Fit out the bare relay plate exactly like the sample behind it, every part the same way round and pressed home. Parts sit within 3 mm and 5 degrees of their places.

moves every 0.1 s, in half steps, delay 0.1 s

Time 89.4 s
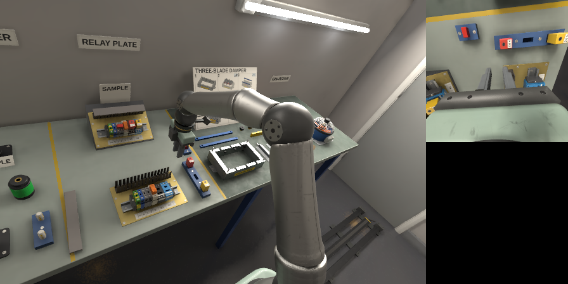C540 R505657411501600500553500416021e551561342

R536516611
R526524583
R515532549
R507528522502500501500
R503520507
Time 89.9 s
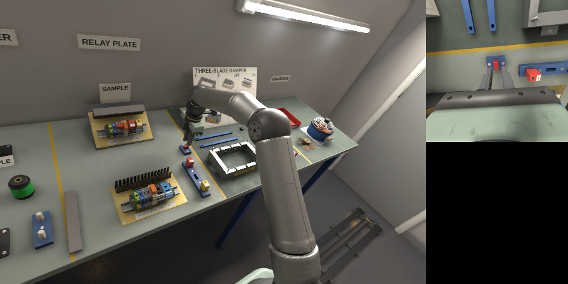C540 R512664430500600500554500416021e551573355

hold
hold
hold
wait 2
R498514499e506506506
R498526499
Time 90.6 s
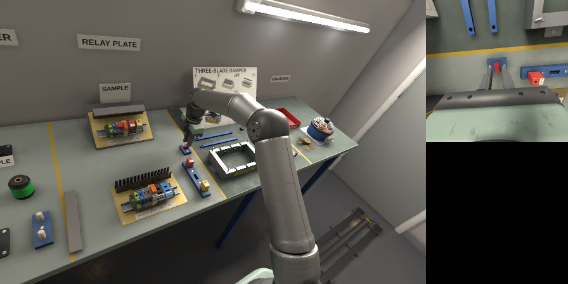C540 R512665430500600501554500416021e551574356

R500528500
R500522500
R500514500
R500508500499500502479
hold
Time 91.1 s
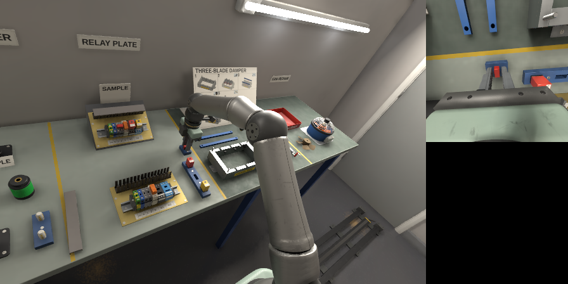C540 R512671430500600500554500416021e551576357

hold
hold
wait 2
R500480500
R497460493
R487450462
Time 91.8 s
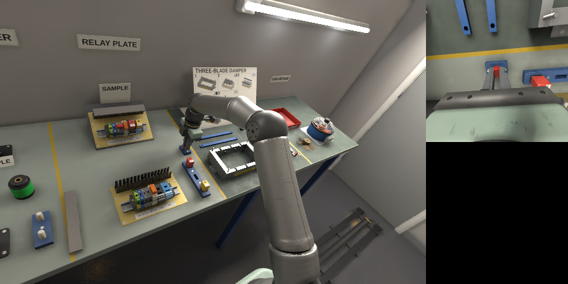C540 R512668430499600500553500415011e552574356

R473454429
R464462406
R461474397
R459480393
R459480393
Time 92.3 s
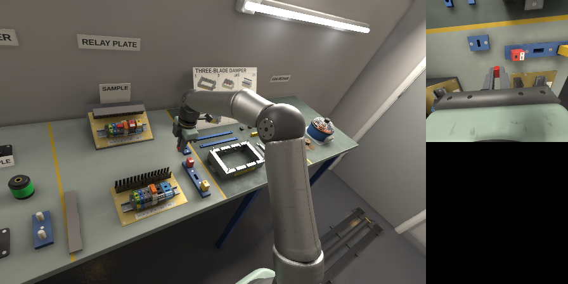C540 R503658407499600500554501416011e550559339

R460480391
R459482393
R459482393
R461480394
R461480394
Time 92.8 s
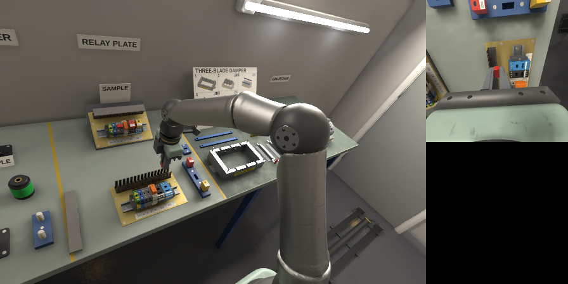C540 R491653377499600500553501415011e550549322

R462488399
R473510429
R487532465
R495532489498500499500e489508512
R499520497e494506513
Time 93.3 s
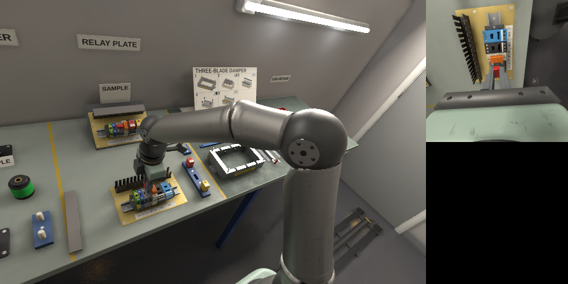C540 R484655358500600500553500416011e548548317

R500510500e498502506
hold
hold
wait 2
R501502503
R501506503503502499500
